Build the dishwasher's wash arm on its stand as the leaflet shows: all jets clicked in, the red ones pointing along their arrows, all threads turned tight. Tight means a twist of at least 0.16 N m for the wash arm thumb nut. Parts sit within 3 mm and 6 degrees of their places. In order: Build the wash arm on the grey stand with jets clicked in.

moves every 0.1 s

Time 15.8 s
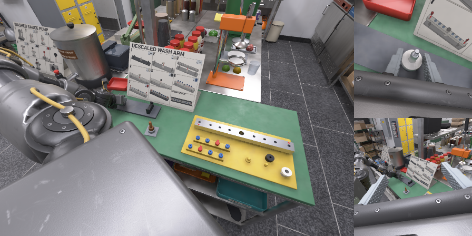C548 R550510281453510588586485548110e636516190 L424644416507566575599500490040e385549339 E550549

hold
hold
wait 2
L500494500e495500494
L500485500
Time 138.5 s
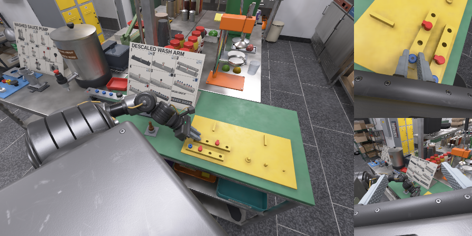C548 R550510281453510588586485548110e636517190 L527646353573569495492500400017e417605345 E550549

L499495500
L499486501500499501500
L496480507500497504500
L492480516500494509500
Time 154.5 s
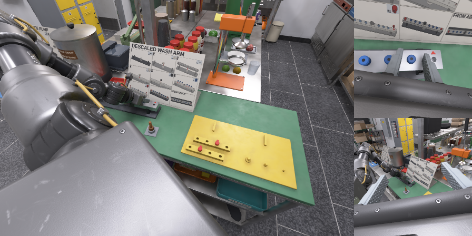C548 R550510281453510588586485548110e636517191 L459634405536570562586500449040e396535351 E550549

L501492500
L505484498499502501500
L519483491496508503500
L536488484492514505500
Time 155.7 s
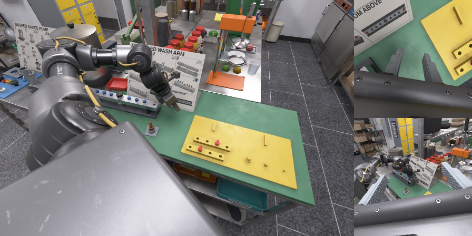C548 R550510281453511588586485548110e636517190 L503629384539591516540500408040e416559367 E550549

L554504469499523506500e560532523
L552506467499523503500e555518518
L551505465500523498500e544509513
L548506463500523493500
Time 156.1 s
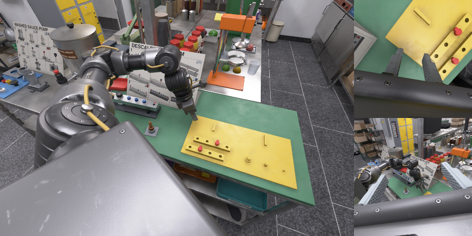C548 R550510281453510588586485548110e636517190 L525631371538592503509500400040e438568374 E550549

L540507464500520487500
L532507467499517484500
L526507471498514482500
L522507473496513481500
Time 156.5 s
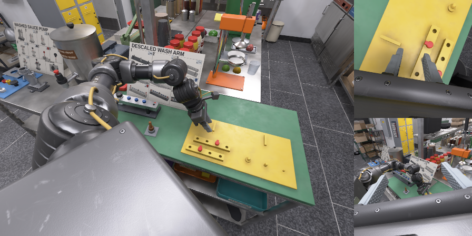C548 R550510281453510588586485548110e636517190 L539634357555583490483500401040e441575373 E550549

L520507475496512482500
L518507477496511483500
L515509481496509486500
L510510486496506490500
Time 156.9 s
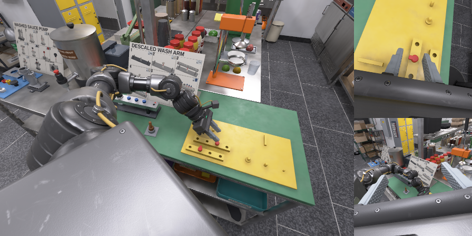C548 R550510281453510588586485548110e636517190 L547637348569568476467500405040e437582370 E550549

L506507492498503494500
hold
hold
hold
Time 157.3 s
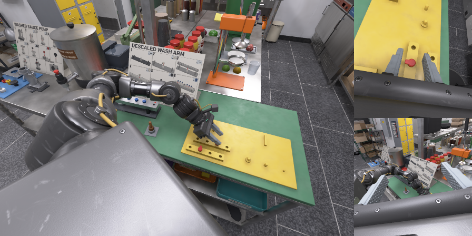C548 R550510281453510588586485548110e636517190 L549639345572564473465500406040e437585369 E550549

L499508500
L498515501
L498518500
L500515500
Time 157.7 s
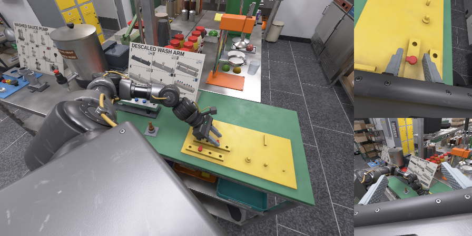C548 R550510281453510588586485548110e636517190 L548643346572564473465500406040e437587368 E550549

L500510500
hold
hold
hold
L500500500500500500460
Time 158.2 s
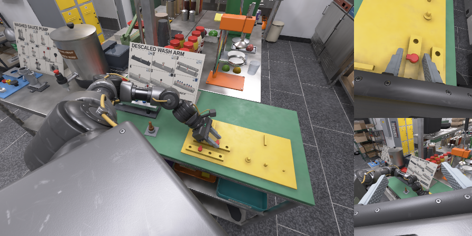C548 R550510281453510588586485548110e636517190 L548646346572564473465500406040e437588367 E550549

hold
hold
hold
hold
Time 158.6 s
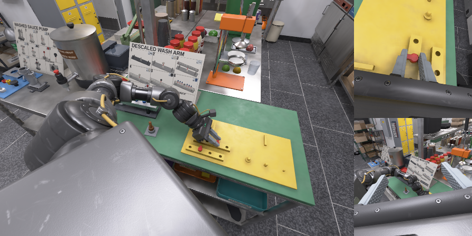C548 R550510281453510588586485548110e636517190 L548646346572564473465500406024e437588367 E550549

hold
L500494500500499500500
L499486501
L492479509500496500500
L479477522500490501500
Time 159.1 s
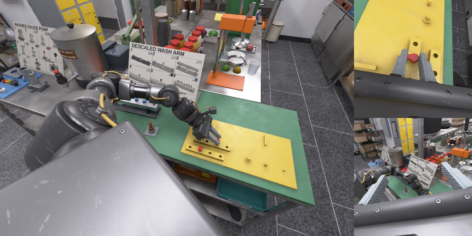C548 R550510281453510588586485548110e636517190 L547641347572564475467500406024e435585368 E550549

L467478533500485501500
L461480540500482501500
L459483542500480500500
L458484542500478500500
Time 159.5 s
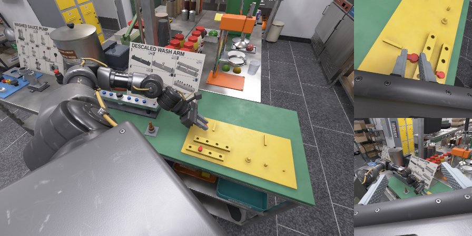C548 R550510281453510588586485548110e636517190 L535634360575565490487500401024e420571366 E550549

L457486539500477500500
L454486540500476501500
L453487537500476501500
L453489535500475500500
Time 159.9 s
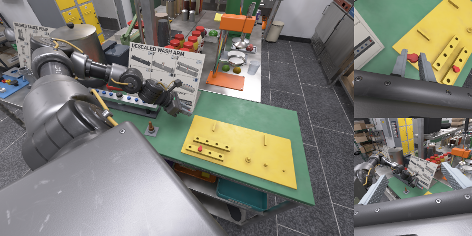C548 R550510281453510588586485548110e636517190 L514628378573566517524500403024e407553362 E550549

L454490532500475500500
L455491530500475500500
L454492528501475501500
L455494526501476501500
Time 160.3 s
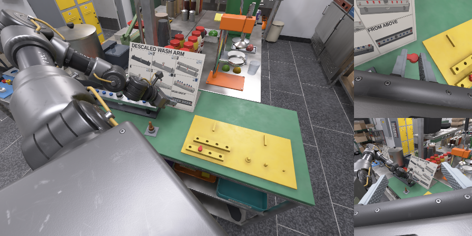C548 R550510281453510588586485548110e636517190 L496624390562566542556500417024e403537357 E550549

L455494525500476500500
L454494523500475500500
L455495520500475500500
L455496519500475500500
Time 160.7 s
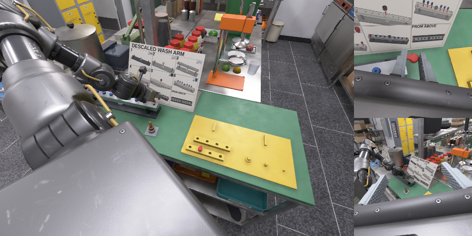C548 R550510281453510588586485548110e636517190 L477621400545566560580499440024e401528354 E550549

L456497518501475500500
L456498516501475501500
L456499514500475501500
L456499513500475500500
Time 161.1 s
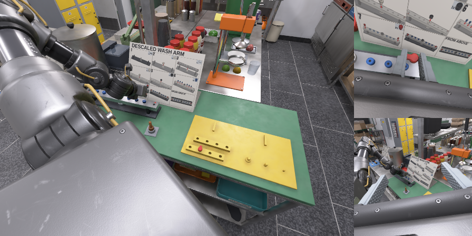C548 R550510281453510588586485548110e636517190 L459621407522566572596500472024e401524352 E550549

L456499512500475500500
L457500511500475501500e503498502
L457500511500475501500
L457500511500475501500
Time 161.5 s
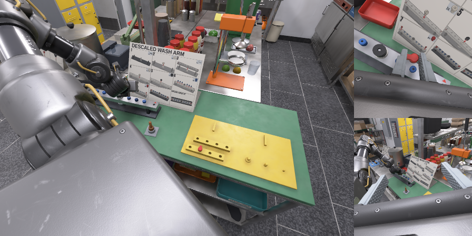C548 R550510281453510588586485548110e636517190 L442620411496566575600499506024e402522353 E550549

L455500511500475501500
L456500510500475501500
L456501509500475501500
L456500509500474501500
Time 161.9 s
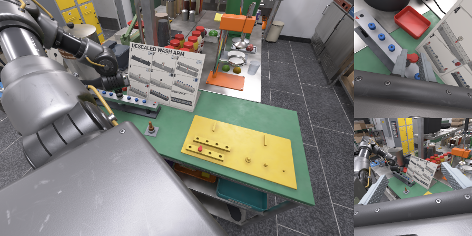C548 R550510281453510588586485548110e636517190 L424620416471565570592500539024e404525355 E550549

L456500509500474501500
L456500510500475501500
L457501509500475500500
L457501509500475500500
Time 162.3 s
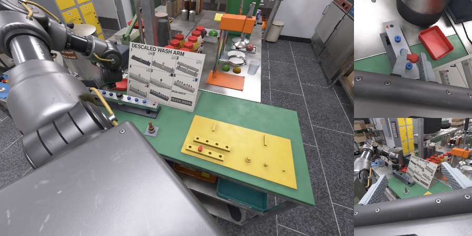C548 R550510281453510588586485548110e636517190 L407620420448565556573499568024e405531358 E550549

L457500509500475501500
L458500508500475501500
L460505508500476501500
L463514507500478500500
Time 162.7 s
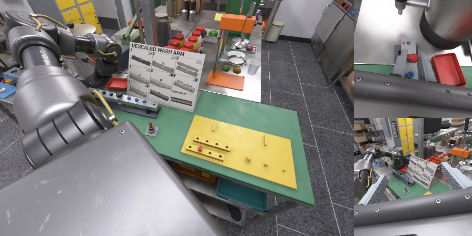C548 R550510281453510588586485548110e636517190 L390620424432564535546499589024e406541360 E550549

L471522505499483500500
L483526502499490500500
L493522500500495500500
L499512500
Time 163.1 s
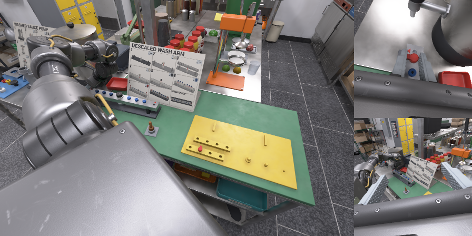C548 R550510281453511588586485548110e636517190 L381629425427565523530500596024e409555362 E550549

hold
hold
hold
L491501504
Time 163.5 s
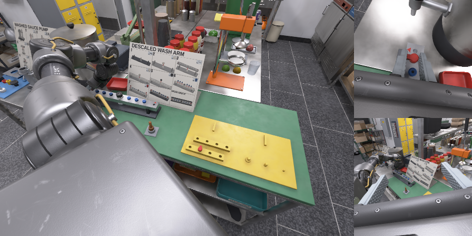C548 R550510281453510588586485548110e636517190 L381630425427564523529500596024e408556363 E550549

L483502508
L482506509
L487509506
L493512503
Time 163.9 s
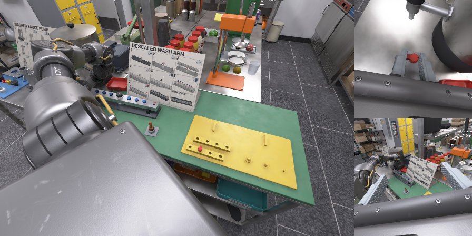C548 R550510281453510588586485548110e636517190 L376632428427565522529500596024e409557362 E550549

L498512501
L501511500
L501509500
L501510499
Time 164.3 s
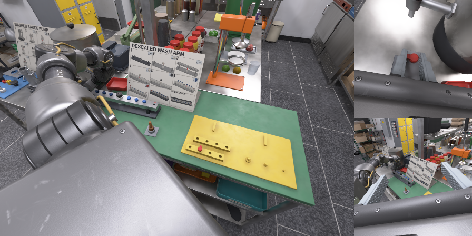C548 R550510281453510588586485548110e636517191 L374636429426564523529499596024e409560363 E550549

L501513499
L500514500
hold
hold
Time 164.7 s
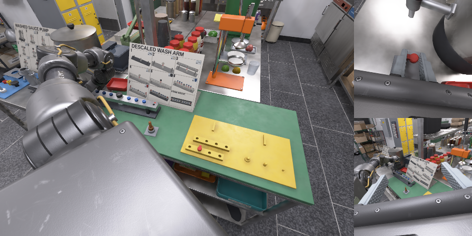C548 R550510281453510588586485548110e635517191 L374636429426563524529499596024e409561363 E550549

hold
L501508500
L501504500
L501499500
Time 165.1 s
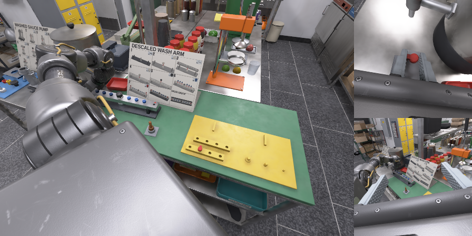C548 R550510281453510588586485548110e636517190 L374636429426564523529499596024e409560363 E550549

L501496499
L500495499
L500495499
hold
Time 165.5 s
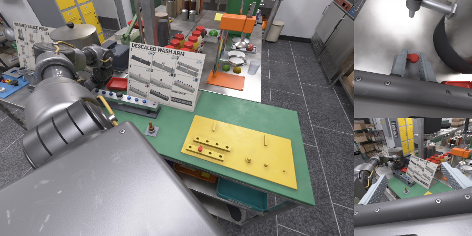C548 R550510281453511588586485548110e636517190 L374635428427565522529500596024e409559362 E550549

hold
L501497500500500501516
hold
hold
hold
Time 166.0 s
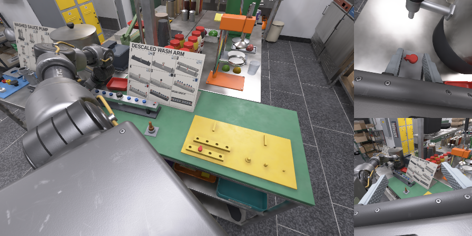C548 R550510281453510588586485548110e636517190 L375634428426564522529500596040e409559363 E550549

L500499500
L500492500500501499500
L502482499500502499500
L513475497500508500500
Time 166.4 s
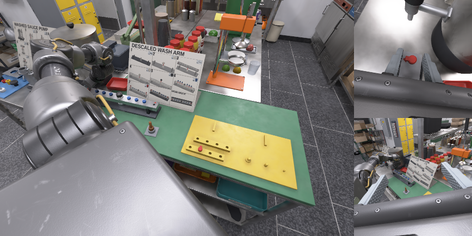C548 R550510281453511588586485548110e636517190 L375631428427564523531500595040e408555362 E550549

L525475494500515500500
L534483491500520500500
L538492489499523499500
L541499489499524499500
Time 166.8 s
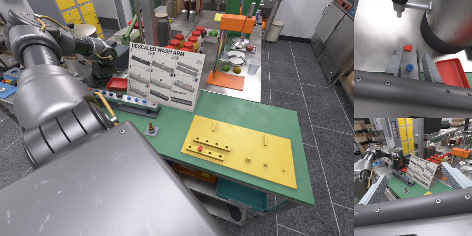C548 R550510281453510588586485548110e636517191 L385624426434564539550500587040e406537360 E550549

L540501489499524499500
L541501489499524499500
L540500490499524499500
L541500490499525499500
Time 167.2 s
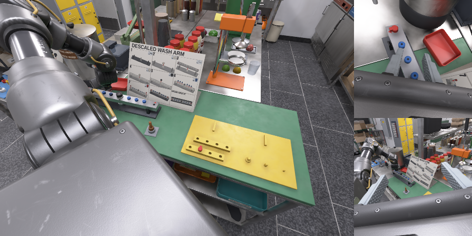C548 R550510281453511588586485548110e636517190 L401624422450565557576500565040e406526358 E550549

L541500489499525499500
L541500489499525499500
L542500490499525499500
L542500490500525499500
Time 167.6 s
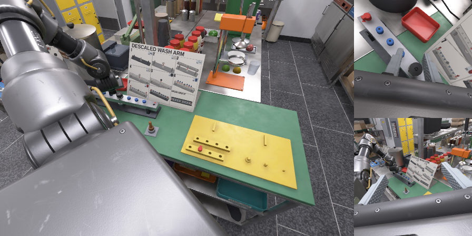C548 R550510281453510588586485548110e636517190 L420624417476567570595500532040e406519355 E550549

L542500490500525499500
L542500490500525500500
L542499490500525500500
L542500489500525500500
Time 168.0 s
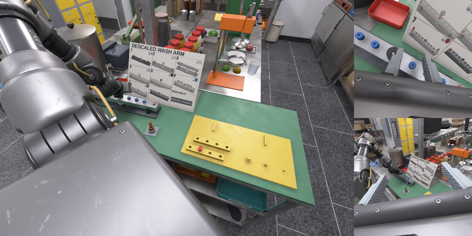C548 R550510281453510588586485548110e636517190 L437624412501567574600500499040e405518354 E550549

L542500489500526500500
L543500488500526499500
L543500487499526499500
L542501485499525500500
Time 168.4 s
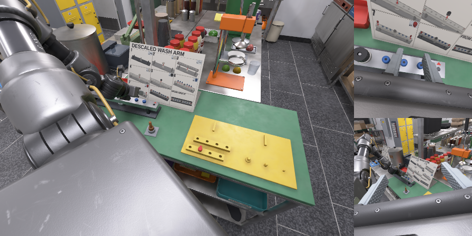C548 R550510281453510588586485548110e636517190 L452624407523568570595500468040e404520354 E550549

L542501484500525500500
L542501482500525500500
L542502481500525500500
L541503479499525500500
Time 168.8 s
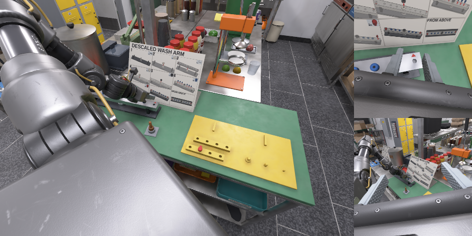C548 R550510281453510588586485548110e636517190 L470625400547568555576501435040e404523355 E550549

L542503478499525500500
L541503476499525500500
L542504473500526500500
L541504470500525500500
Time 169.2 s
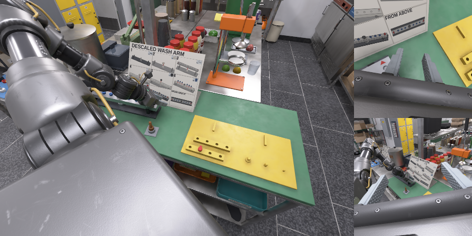C548 R550510281453510588586485548110e636517190 L487626390563569535548500413040e405529357 E550549

L541505466499525500500
L541507462499525500500
L540508458500525500500
L538509454500523500500
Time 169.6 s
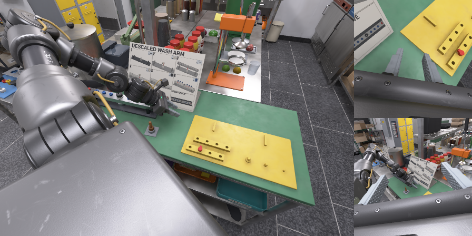C548 R550510281453511588586485548110e636517190 L504629375571569511515500401040e406541360 E550549

L535510451500522500500
L533511449499521500500
L532511449500521501500
L532511450500520501500
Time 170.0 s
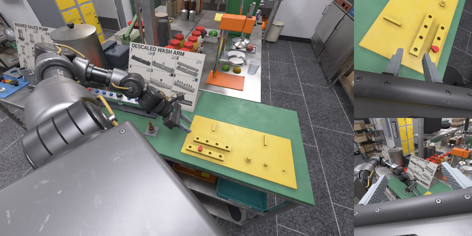C548 R550510281453511588586485548110e636517190 L518633355571569490485500401040e410562362 E550549

L531511453500519500500
L524512463499515500500
L516512474500511500500
L507508487
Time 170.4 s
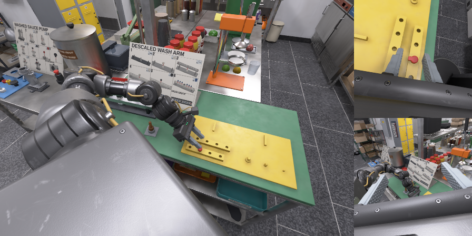C548 R550510281453511588586485548110e636517190 L528638339567569475465500406040e419580363 E550549

L502504494500502500500
L500500499
hold
hold
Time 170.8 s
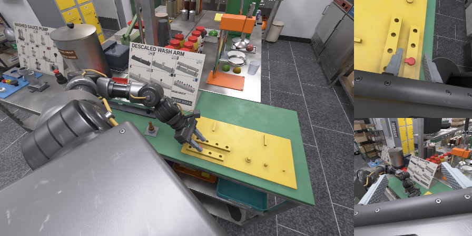C548 R550510281453510588586485548110e636517190 L528639338567569473463500407040e421582363 E550549

L501507501500499500500
L501514501500498500500
L500518500
L499516500
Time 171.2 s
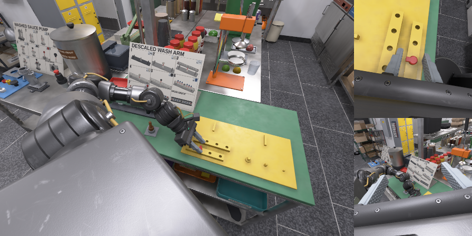C548 R550510281453510588586485548110e636517190 L529644338567569474464500407040e421584362 E550549

L500510500
hold
hold
hold
L499500500500500500460
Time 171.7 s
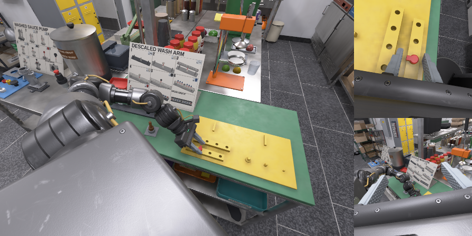C548 R550510281453510588586485548110e636517190 L529646338567569474464500407040e421586361 E550549

hold
hold
hold
hold
hold
